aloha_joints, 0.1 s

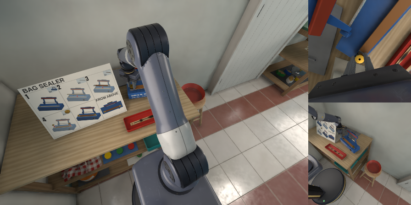R joints -5 50 71 0 59 -128, 595 41 97, 1 -1 -100, -74 -67 0, 25. Torso joints 488. Base. Head -22 54. Camera 9 127 724, 54 -22 -81, -37 -93 0
[-0.079, 0.877, 1.231, -0.007, 1.026, -2.229, 0.23, 0.488, 0.000, 0.000, 0.000, -0.379, 0.949]

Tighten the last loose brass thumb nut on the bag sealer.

[-0.076, 0.876, 1.233, -0.002, 1.024, -1.769, 0.00, 0.488, 0.000, 0.000, 0.000, -0.379, 0.949]
